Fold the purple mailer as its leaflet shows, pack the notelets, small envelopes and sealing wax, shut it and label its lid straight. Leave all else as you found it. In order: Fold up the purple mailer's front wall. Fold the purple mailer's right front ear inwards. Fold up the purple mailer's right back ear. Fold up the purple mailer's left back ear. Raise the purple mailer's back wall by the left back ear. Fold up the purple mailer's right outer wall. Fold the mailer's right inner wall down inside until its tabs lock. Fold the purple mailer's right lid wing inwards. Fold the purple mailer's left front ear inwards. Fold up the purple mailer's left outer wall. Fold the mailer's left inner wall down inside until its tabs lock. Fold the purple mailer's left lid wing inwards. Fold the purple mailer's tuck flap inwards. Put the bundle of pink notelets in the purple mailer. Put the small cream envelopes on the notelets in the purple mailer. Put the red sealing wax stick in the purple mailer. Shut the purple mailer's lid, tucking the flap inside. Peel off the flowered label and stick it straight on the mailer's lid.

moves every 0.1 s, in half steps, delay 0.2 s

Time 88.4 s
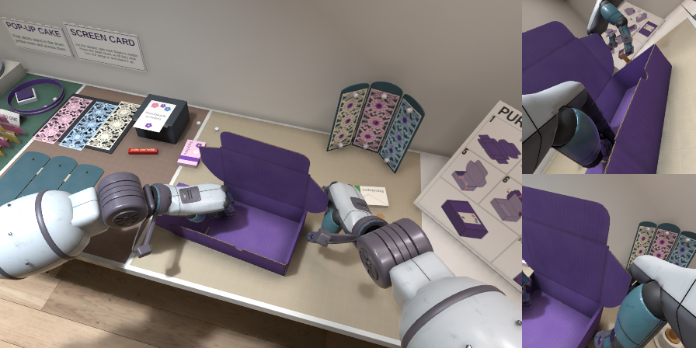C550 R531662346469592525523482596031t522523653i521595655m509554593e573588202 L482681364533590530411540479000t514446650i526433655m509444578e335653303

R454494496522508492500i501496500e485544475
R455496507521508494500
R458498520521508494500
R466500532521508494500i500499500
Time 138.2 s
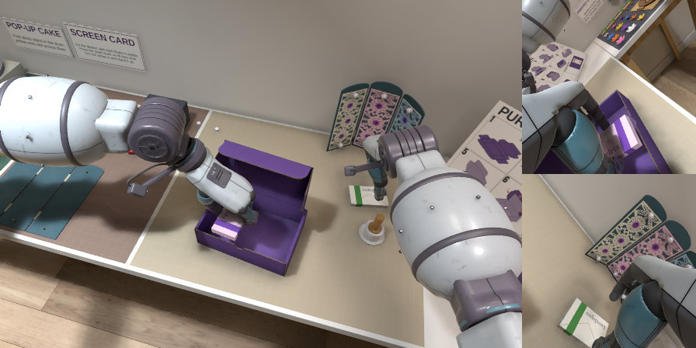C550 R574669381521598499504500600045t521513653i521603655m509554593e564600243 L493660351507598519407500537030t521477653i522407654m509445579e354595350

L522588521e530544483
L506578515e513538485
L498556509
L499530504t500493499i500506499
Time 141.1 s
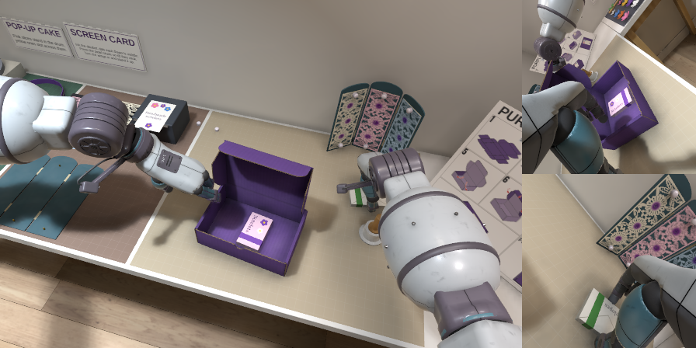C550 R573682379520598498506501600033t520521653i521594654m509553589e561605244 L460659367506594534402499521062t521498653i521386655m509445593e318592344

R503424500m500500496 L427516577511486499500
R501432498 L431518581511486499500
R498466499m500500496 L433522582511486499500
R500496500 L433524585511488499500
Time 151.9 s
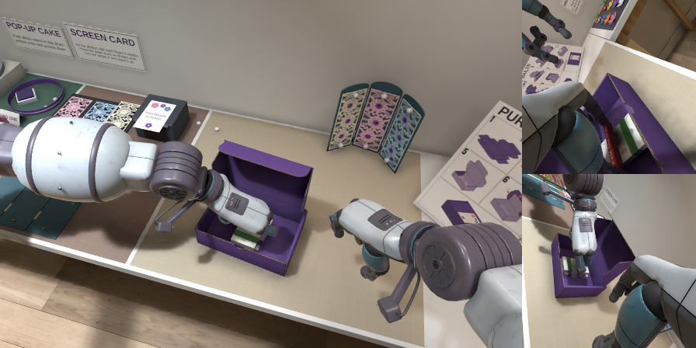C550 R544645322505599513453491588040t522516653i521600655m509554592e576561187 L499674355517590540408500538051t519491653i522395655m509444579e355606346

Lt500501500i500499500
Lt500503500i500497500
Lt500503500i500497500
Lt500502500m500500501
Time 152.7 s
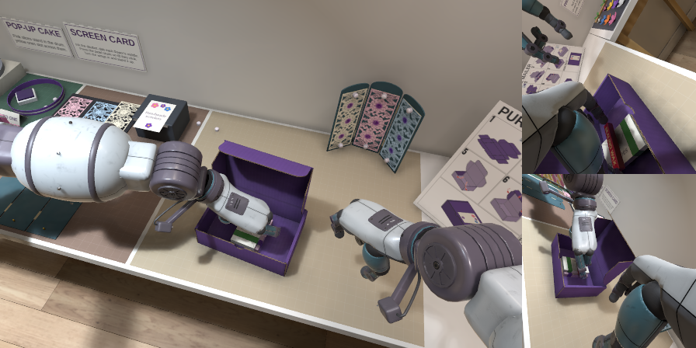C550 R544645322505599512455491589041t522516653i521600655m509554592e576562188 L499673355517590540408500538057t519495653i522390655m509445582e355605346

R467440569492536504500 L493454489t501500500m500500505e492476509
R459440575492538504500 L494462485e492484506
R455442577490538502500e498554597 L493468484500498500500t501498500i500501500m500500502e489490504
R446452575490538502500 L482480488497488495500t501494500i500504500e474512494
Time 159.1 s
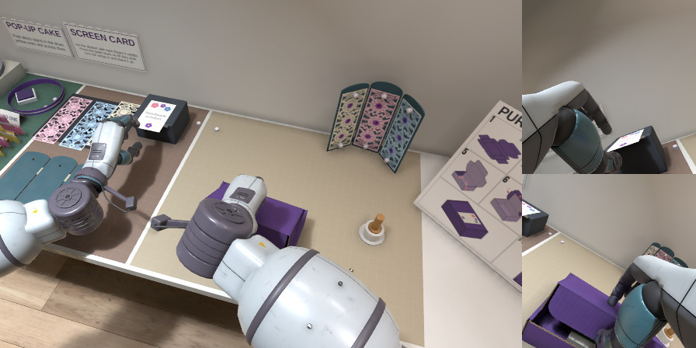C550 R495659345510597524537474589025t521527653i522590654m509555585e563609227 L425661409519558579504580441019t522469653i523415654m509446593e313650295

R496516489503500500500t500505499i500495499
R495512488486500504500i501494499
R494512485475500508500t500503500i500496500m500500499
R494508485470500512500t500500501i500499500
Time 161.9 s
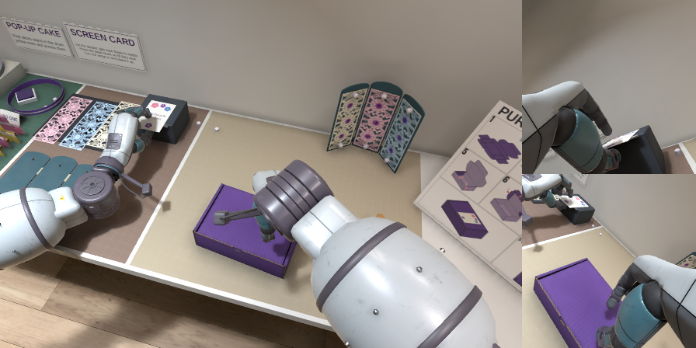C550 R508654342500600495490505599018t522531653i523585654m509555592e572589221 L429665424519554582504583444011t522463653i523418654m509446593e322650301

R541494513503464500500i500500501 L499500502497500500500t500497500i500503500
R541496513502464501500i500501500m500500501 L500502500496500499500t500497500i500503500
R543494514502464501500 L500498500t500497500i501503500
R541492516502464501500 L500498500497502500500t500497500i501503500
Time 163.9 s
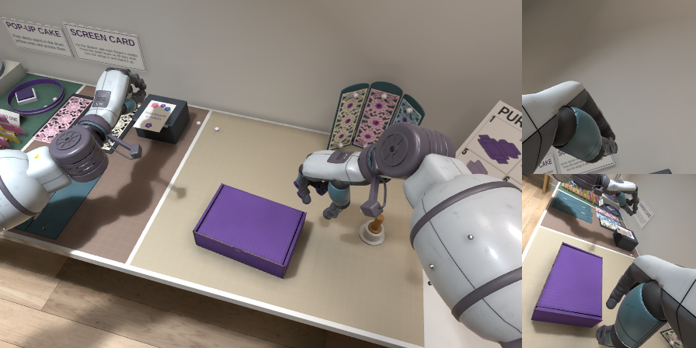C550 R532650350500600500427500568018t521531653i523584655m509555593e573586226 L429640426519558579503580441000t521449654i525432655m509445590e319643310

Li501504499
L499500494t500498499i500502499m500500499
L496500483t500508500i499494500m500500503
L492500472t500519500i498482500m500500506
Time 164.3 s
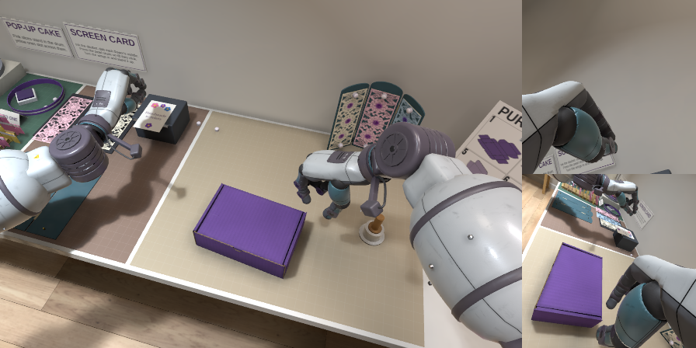C550 R532650350500600500427500568018t521531653i523584655m509555593e573586226 L429639426519558579503580441000t521448654i525432655m509445586e319643310

L489500460t501517500i498481500m500500506
L485504452t500500499i500503500m500500503e475506477
L485512449t500496500i501507500m500500502e472506474
L487528456t500498500i501505500e479510472
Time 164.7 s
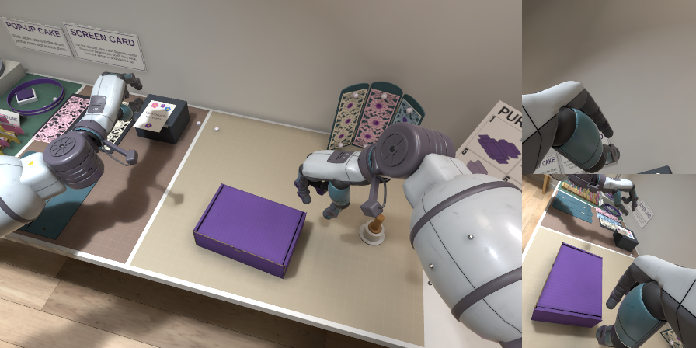C550 R532650350500600500427500568018t521531653i523584655m509555593e573586226 L427639418519558579503581441012t522464653i523416655m509446592e315644306

L493544471t500506500i500495499e489516473
L496556483t500510500i499490500e496516476
L498560490t500509500e502516478
L498558493i499495500e504514480
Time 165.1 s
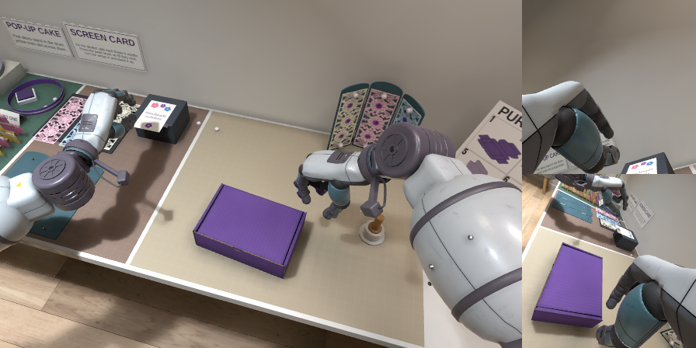C550 R532650350500600500427500568018t521531653i523584655m509555593e573586226 L425646411519558579503581441009t522463653i524421655m509446593e311647300

L499552494e505512484
L499542494e505510488
L500530497e504508493
L500518500e502504494
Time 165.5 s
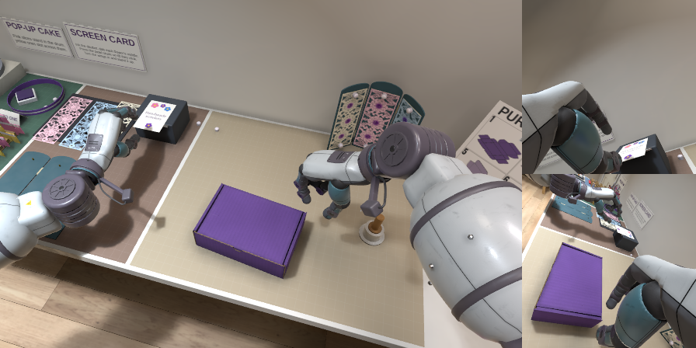C550 R532650350500600500427500568018t521531653i523584655m509555593e573586226 L425659410519558579503581441019t521470653i523415655m509446593e312649296

hold
hold
hold
hold
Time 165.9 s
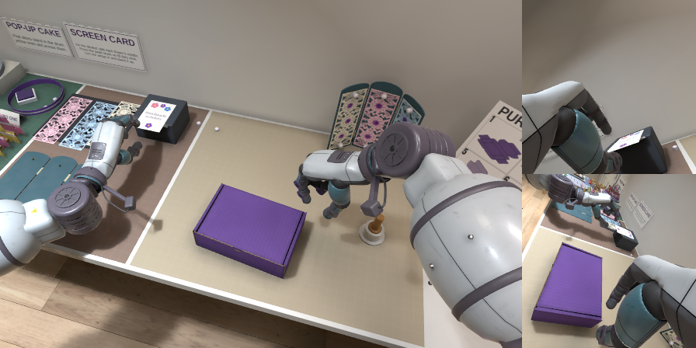C550 R532650350500600500427500568018t521531653i523584655m509555593e573586226 L425661410519558579503581441019t521470653i523415655m509446593e312650296

L504506521
L510514542
L515518554e532496527
L515518554t500497500i500502500e531496528
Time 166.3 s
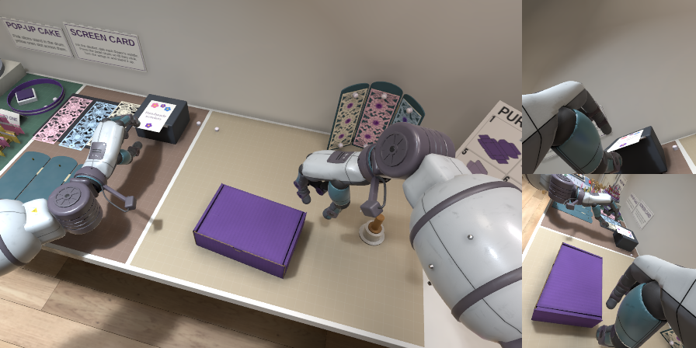C550 R532650350500600500427500568018t521531653i523584655m509555593e573586226 L425662412519558579503581441019t521470653i523415655m509446593e315650297

L513514544506500499500t500496499i500503499m500500499e532500518
L509512530513498497500t501493499i501507499m500500496e528506507
L506504515t500498500i500503500m499500500e517504504
L502502504503500500500t500498501i500502501m500500501e504502501
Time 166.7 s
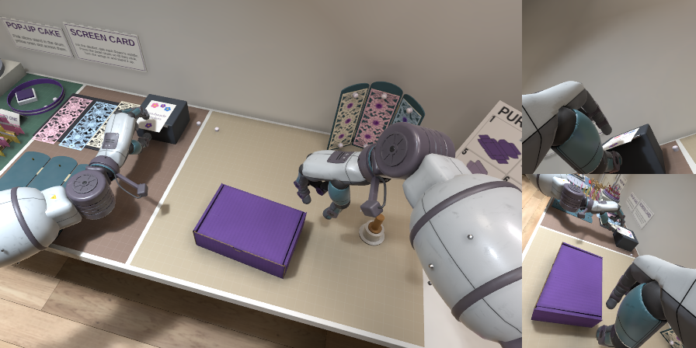C550 R532650350500600500427500568018t521531653i523584655m509555593e573586226 L428665423519555581504582443015t522467653i523417654m509446593e322650301

L500498500499500502500t499498501i500502501
L500498500497500500500t499496500i500504500
L500500500497500500500t500495500i501506500
L500500500497502500500t500495500i501506500
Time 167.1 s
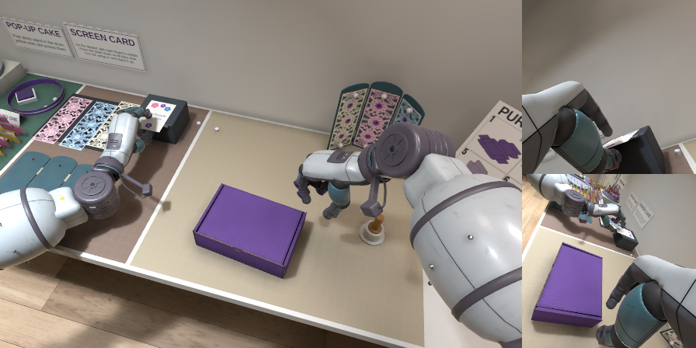C550 R532650350500600500427500568018t521531653i523584655m509555593e573586226 L429666424519554582504583445010t521464654i523420655m509446593e322650301

L500500500497502500500t500495500i501505500
L499498502497500500500t500495500i501506500
L499500502497500500500t500495500i501506500
L500500500497500500500t500495500i500506500
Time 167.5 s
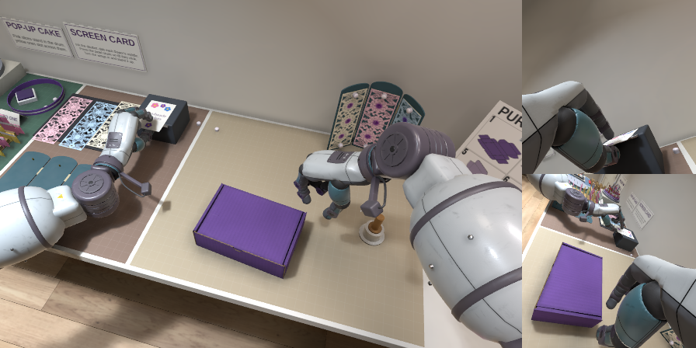C550 R532650350500600500427500568018t521531653i523584655m509555593e573586226 L429666424520555581504582443001t521458653i524427655m509446593e322650302

L500500500496500502500t500495500i500506500
L500496500t500495500i500501500
L499488502t500498499i501504499
L500478503t500495498i501508497m500500498
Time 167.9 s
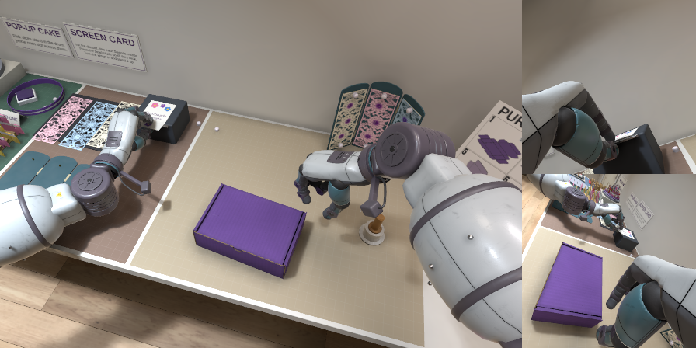C550 R532650350500600500427500568018t521531653i523584655m509555593e573586226 L429665424519557580503581441000t521453654i524432656m509446593e321649302

L500470503t500493497i502511496m500501496
L500466503498500499500t500492497
L502460501t500491497m500500496e491486514
L503450503m500500496
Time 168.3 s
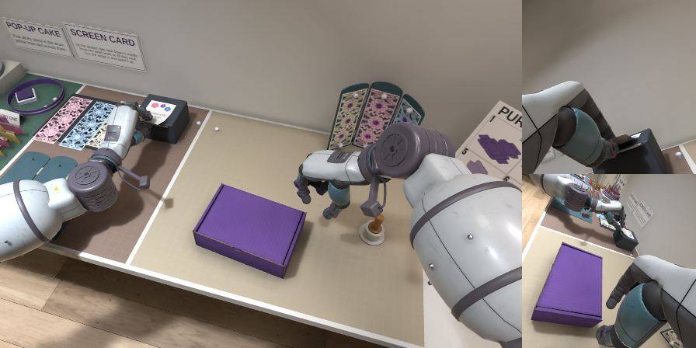C550 R532650350500600500427500568018t521531653i523584655m509555593e573586226 L429660425519558579503581441000t522451653i525435655m509446589e321648303

L501442506m500500496
L502436507m500500496
L502434507m500500496e494480523
L502440504e494478523
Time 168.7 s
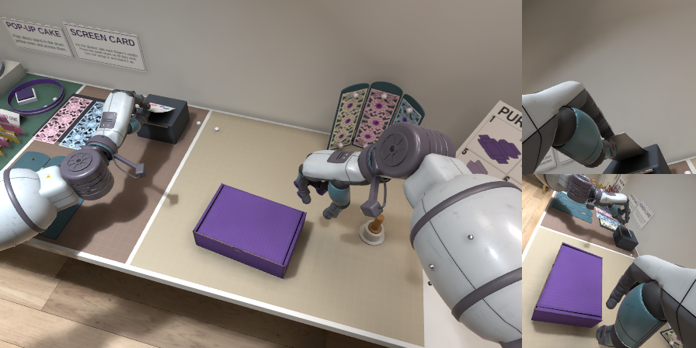C550 R532650350500600500427500568018t521531653i523584655m509555593e573586226 L429648426519558579504580441000t522451653i525435655m509446585e320645307

L500460503t501492497m500500496
hold
hold
Lt501492498m500498498
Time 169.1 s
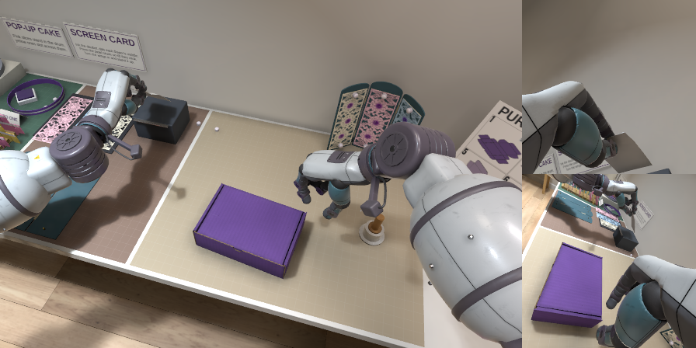C550 R532650350500600500427500568018t521531653i523584655m509555593e573586226 L429639426519558579503580440000t522451653i525435655m509446581e319642310

hold
hold
L522502477500502500500
L545502451
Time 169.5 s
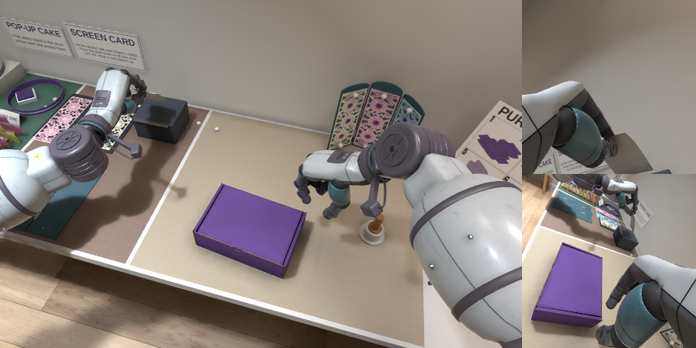C550 R532650350500600500427500568018t521531653i523584655m509555593e573586226 L429639426519558579503580441000t522451653i525435655m509444578e319642310

L564504431500502500500e533524485
L572504425500504500500e537526486
L576504420e544528484
L576506420500504500500e549528481
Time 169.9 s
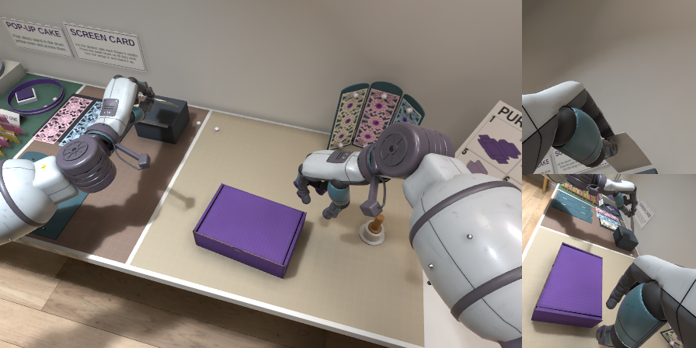C550 R532650350500600500427500568018t521531653i523584655m509555593e573586226 L439640415521558579502580441000t522451653i525435655m509444578e325647307

L576502420e551526479
L576506420500504500500e553526479
L576506420500504500500e555528478
L576504420500504500500e557524477
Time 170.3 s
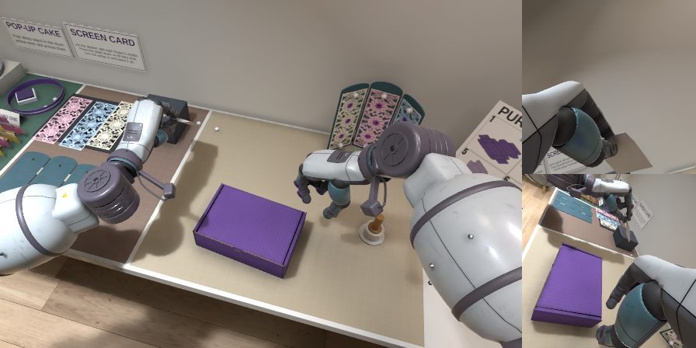C550 R532650350500600500427500568018t521531653i523584655m509555593e573586226 L456640398523558578501580441000t522451653i525435655m509444578e336653303

L575504422500504500500e559522476
L575506422e560522474
L576508420499504502500e561520473
L576504420500504500500e563518474
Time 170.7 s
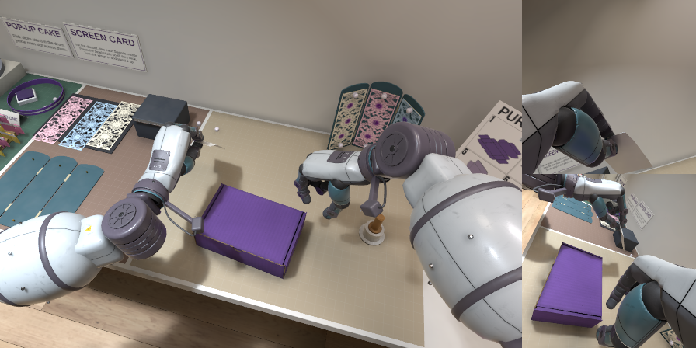C550 R532650350500600500427500568018t521531653i523584655m509555593e573586226 L472641381525557578499581441000t522451653i525435655m509444578e348658298

L575502422500504500500e561516473
L575508422499504502500e564516469
L576504420500504500500e565512468
L572508422498504499500e561510467
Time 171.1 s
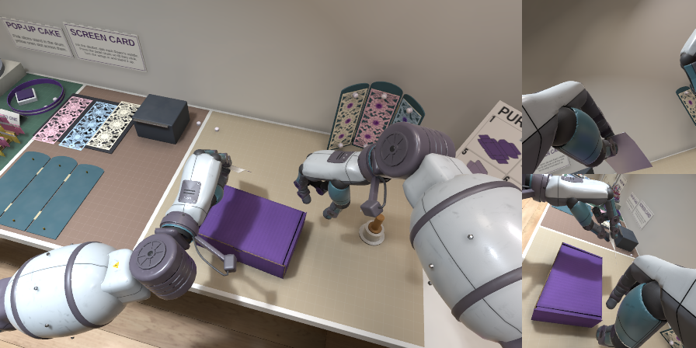C550 R532650350500600500427500568018t521531653i523584655m509555593e573586226 L490642362527558577497581441000t522451653i525435655m509444578e362662292

L553526445e540508473
L528542469500502500500
L507540482
L497528485
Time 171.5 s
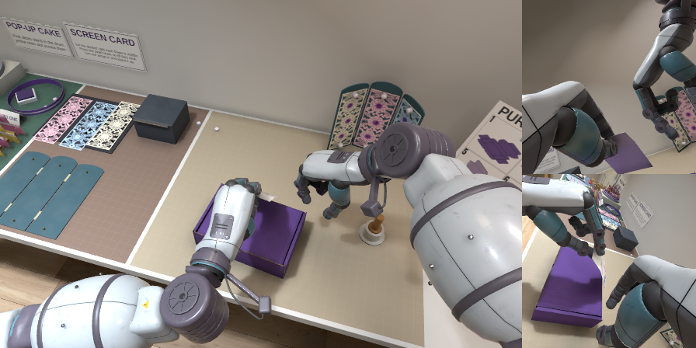C550 R532650350500600500427500568018t521531653i523584655m509555593e573586226 L501646350528558576496580441000t522451653i525435655m509444578e371664285

L491526480501500498500
L489530476504500498500
L491528480
L495520488504500498500
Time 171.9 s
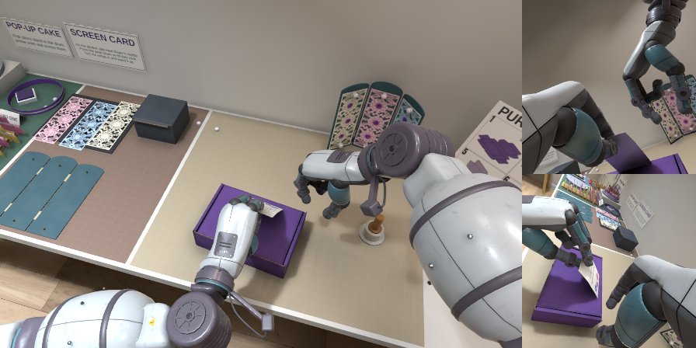C550 R532650350500600500427500568018t521531653i523584655m509555593e573586226 L500653346529557577497581441000t522451653i525435655m509444578e368665282

L497510495
hold
hold
R478506505501494498500 L504502498500498500500
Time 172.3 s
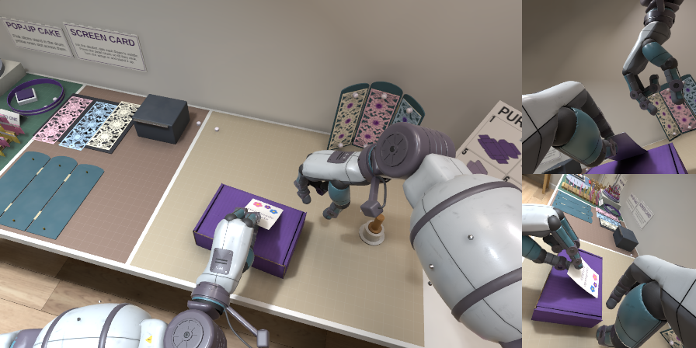C550 R532650350500600500427500568018t521531653i523584655m509555593e573586226 L499656344530555578498582443000t522451653i525435655m509444578e367666280

R453514510501488498500e493510525 L507502495500496500500
R428522516500484500500e488518540 L504508493e510500498
R414524520500480500500 L499514492503498500500t502492497
R404530520500478500500 L498520493504500498500
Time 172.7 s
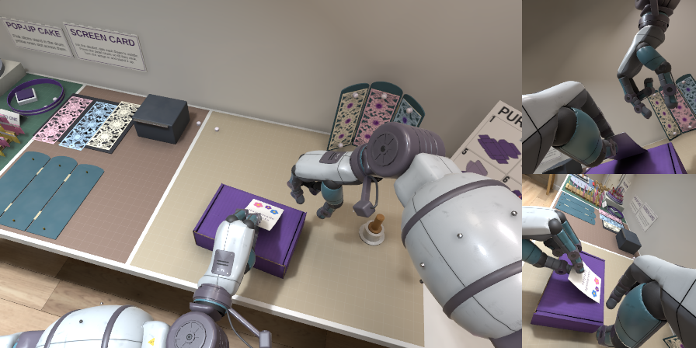C550 R525652351500600500423500564018t521531654i523584655m509555593e571588231 L500656343528555579498582443000t522451653i525435655m509444578e369666280

R411530517500480500500 L499518494505500497500
R440538507500486500500 L498516496504500498500
R470546499 L499514494504500498500
R493544496 L501508498
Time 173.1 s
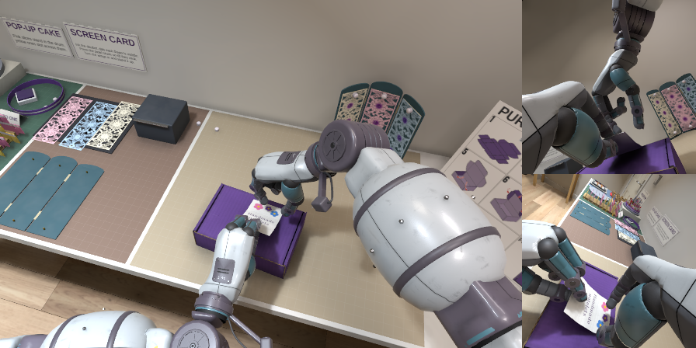C550 R507659355500600500414500552018t521531653i523584655m509555593e566595241 L500660342529552581500584446000t522451653i525435655m509444578e368667279

R500536500 L502506501
R504518511e497502510 L502502504
R506512518
R509510523 L500500503
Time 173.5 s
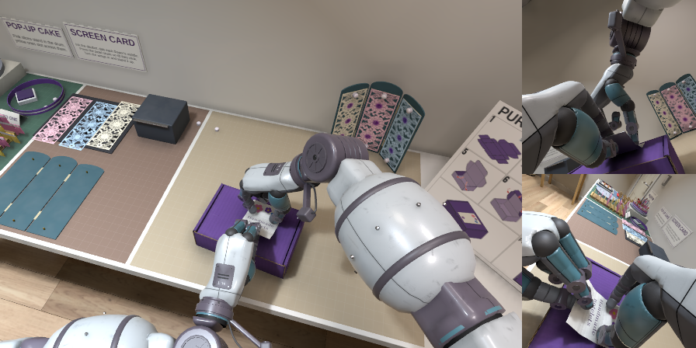C550 R505666355500600500414500551017t521532653i523584655m509555593e565598242 L500662341529550581500585447000t522451653i525435655m509444578e368667279

R513508526 L502500504
R512510523i499502501
R512512520 Lt501494498i500506498
R507514514t497500500i499503501 L502500501t500498499i500502499
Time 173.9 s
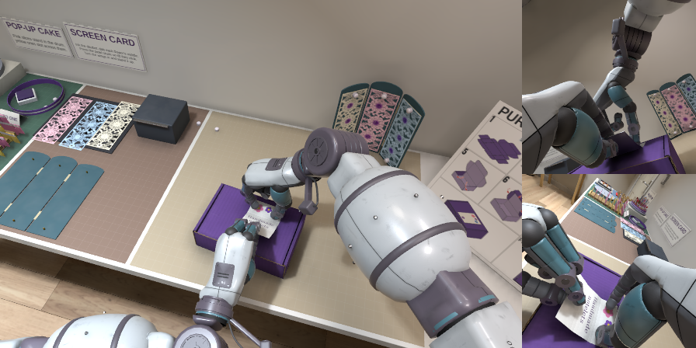C550 R506666360500600500414500551017t523531653i523583654m509555593e564599245 L500662342529550581500585447000t522451652i525435655m509444578e368667279

R505514507 L502498501t500501500i500499500
Rt496501499
Ri499505500 L502496504t500501500i500499500
Ri498505500 Li500499500
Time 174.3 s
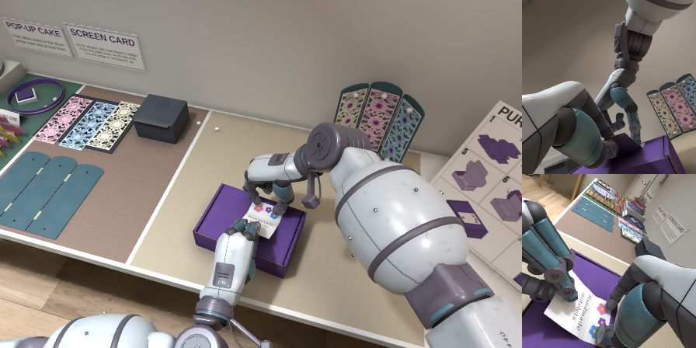C550 R507666361499600500414499551017t523531653i523582655m509555593e563599246 L500661342529550581500585447000t522452653i525434655m509444578e368667279

Rt498500500 Lt501503500i500497500
Rt499499500i499503501 L502498501t500508500i499491500m500501504
Rt501503500i500498500m500500499 L502496501t500514500i498488500m500502509
Rt501506499i501494499m500499496 L503496503t500516500i498487500m500500507
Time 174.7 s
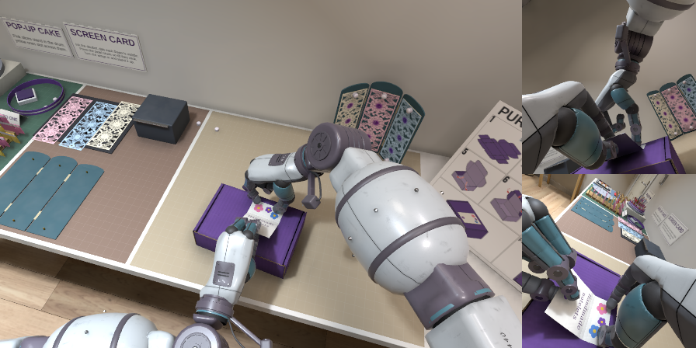C550 R507666361499600500414499551016t521532653i523584654m509555593e563599246 L500661342529550581500585447000t522454653i525432654m509444578e368667279

Rt501509499i501493499 L502498501t501514500m500500503
Rt501508499m500500496 L501498498t502509500m500502505
Rt500504500i500496500m500500496 L499500494m500501506
Rt500499500i500499500m500500496 L499500492t503501500m500501505
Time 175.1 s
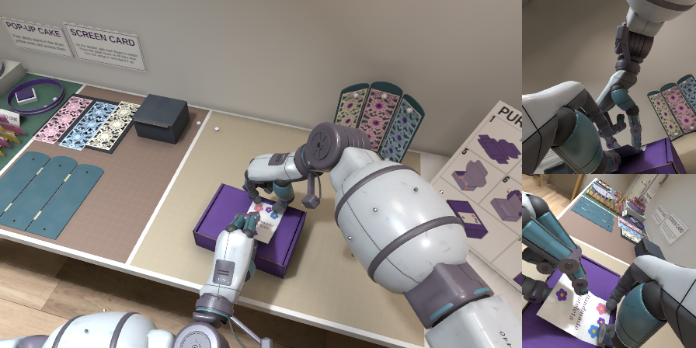C550 R507666362499600500414499551010t522537652i523580654m509554589e563599246 L500660342529550581500585447019t520472653i523419654m509445586e368667279

Rt500498500i500502500m500500496 L499500489t502499500m500499503
Rt499497500i499503500 Lt502497500
Rt499496501i499504501m500501500 Lt501496500
Ri499504501m500500502 Lt500496500
